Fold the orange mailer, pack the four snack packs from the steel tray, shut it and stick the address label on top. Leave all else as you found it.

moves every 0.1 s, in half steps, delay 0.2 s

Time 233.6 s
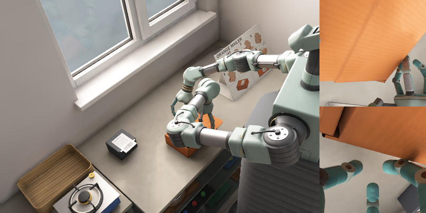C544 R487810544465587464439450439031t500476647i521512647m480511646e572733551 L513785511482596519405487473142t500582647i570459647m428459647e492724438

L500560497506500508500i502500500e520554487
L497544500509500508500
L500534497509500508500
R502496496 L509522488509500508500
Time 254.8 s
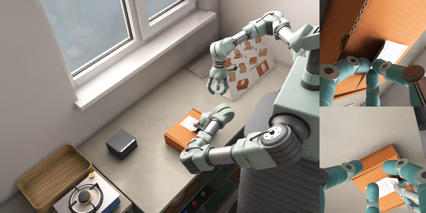C544 R539773547494599488479487403031t500476647i520512646m480511646e608701576 L511799513455578543412469465003t500508646i510494645m492495645e502750427

L492496506476500476500t500510500i512493501m492495501
L491496507476500476500t500506501i509495501m494497501
L492498506475500474500t500508501i511494501m492496501
L491498507472500471500t500505500i509495500m494497500
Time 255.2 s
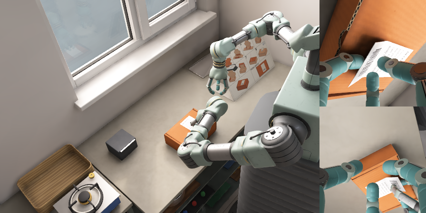C544 R539773547494599488479487403031t500476647i520512646m480511646e608701576 L510799514466588533408476468021t500517646i520489646m486492646e500745431

L489500506471500469500t500506500i510495500m494496500
L491500507470500468500t500505500i508496500
L492504506470500468500m497498500
L494506505470500468500t500502500i503498500m497499500
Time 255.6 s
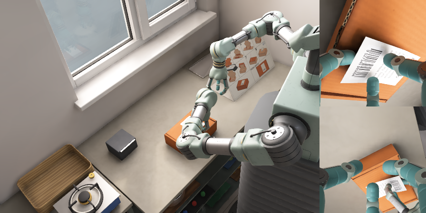C544 R539773547494599488479487403031t500476647i520512646m480511646e608701576 L508800516484597515405488472043t500526647i531482646m477487646e500738439

L494508505470500468500m498499500
L495508504472500471500t500501500i500499500
L498504501481500479500i499500500
L502502496493500491500i498501500
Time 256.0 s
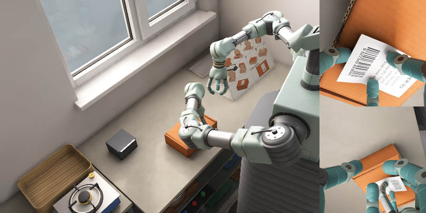C544 R539773547494599488479487403031t500476647i520512646m480511646e608701576 L507801517503600497404502472049t500529647i534481646m475486646e506734450

L505496493509500508500i497501500
L509492488520500520500i496502500
L518488478523500523500i496502500
L526486469519500518500i496502500
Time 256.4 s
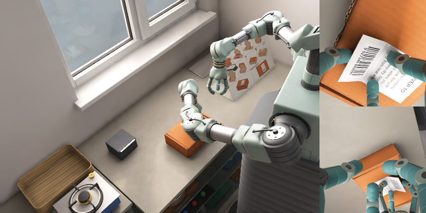C544 R539773547494599488479487403031t500476647i520512646m480511646e608701576 L508801517508599492404506472049t500530647i533481646m475485646e507733451

R502496496 L534486463i496502500
L534484466501498502500t500499500i499501500m502501500
L523488477t500500499i498502500m500499500
L511490489t500500499m499500500
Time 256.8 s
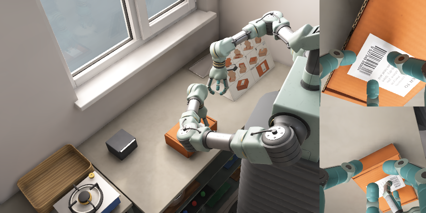C544 R539773547494599488479487403031t500476647i520512646m480511646e608701576 L511800513497600504404498473045t500530647i528484646m474485646e501736442

Lt500501500m499500500
hold
hold
L501508494498502497500t500501500i501499500m499499500
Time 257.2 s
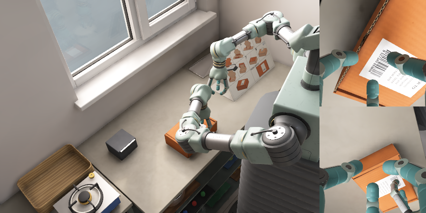C544 R539773547494599488479487403031t500476647i520512646m480511646e608701576 L514798511497600502404498472044t500530646i526485646m474485647e499735440

L501518494496504495500
L503526495496504495500
L502524496
hold
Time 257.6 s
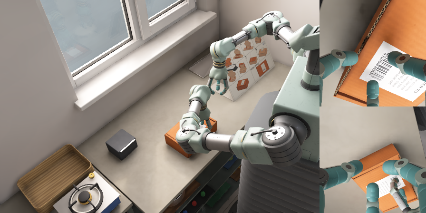C544 R539773547494599488479487403031t500476647i520512646m480511646e608701576 L514800510499600501404500473046t500531646i527485646m473485647e500736441

hold
L500492497
L496478501m499500501
L476468521
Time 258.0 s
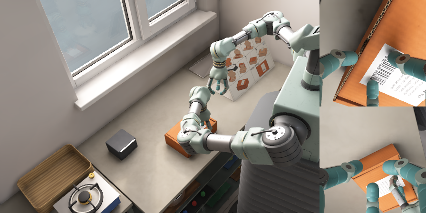C544 R539773547494599488479487403031t500476647i520512646m480511646e608701576 L514802510500600501403500474046t500531646i527485646m474485646e501737441

L453468544
L435486564
L431506567
L447520549
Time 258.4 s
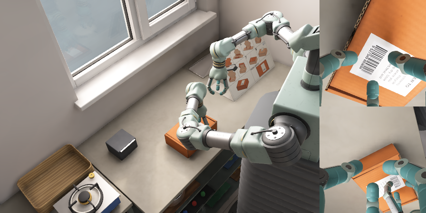C544 R539773547494599488479487403031t500476647i520512646m480511646e608701576 L509798515500600500403500474047t500531646i527485646m473484647e501734444

L471526525
L491520505
hold
hold
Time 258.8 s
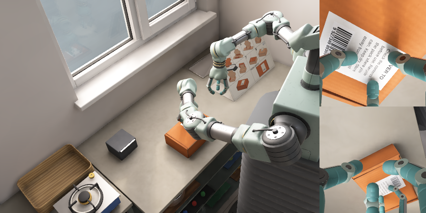C544 R539773547494599488479487403031t500476647i520512646m480511646e608701576 L501801524500600500403500474046t500531646i527485646m474485646e508732454

hold
hold
L499462486t500510501i507496501m490496501
L498422471t500517500i511493500m483492500
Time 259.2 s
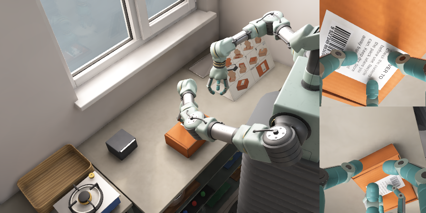C544 R539773547494599488479487403031t500476647i520512646m480511646e608701576 L500802524500600501403500474045t500531646i527485646m474484646e509732454

L494396441i510494500
L495404410t500505500m494496500e416458419
L492418387m501500500e415460402
L492422379t500498500
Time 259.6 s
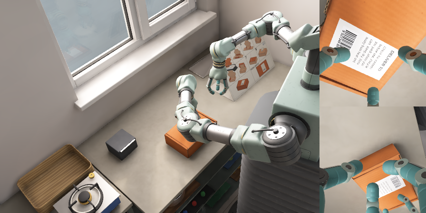C544 R539773547494599488479487403031t500476647i520512646m480511646e608701576 L500788516499600501403500474075t500546646i537478647m459477647e498727445

L492424379
L493430388
L497452418
hold
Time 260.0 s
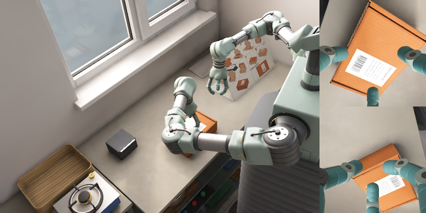C544 R539773547494599488479487403031t500476647i520512646m480511646e608701576 L498777498499600501403500474073t500544646i538478647m461478647e488721431

L502492486
hold
hold
hold
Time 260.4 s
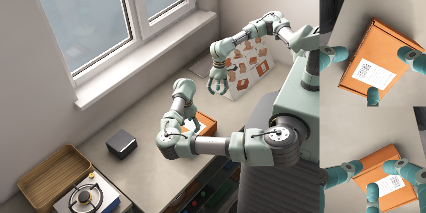C544 R539773547494599488479487403031t500476647i520512646m480511646e608701576 L498772491500600501403500474073t500544646i538478647m461478647e483717422

hold
hold
hold
hold
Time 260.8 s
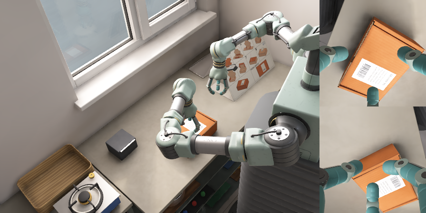C544 R539773547494599488479487403031t500476647i520512646m480511646e608701576 L498772491500600500403500474073t500544646i538478647m461478647e483716422

hold
hold
hold
hold
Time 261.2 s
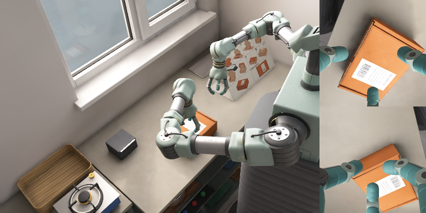C544 R539773547494599488479487403031t500476647i520512646m480511646e608701576 L498772491500600500403500474073t500544646i538478647m461478647e483716422

done
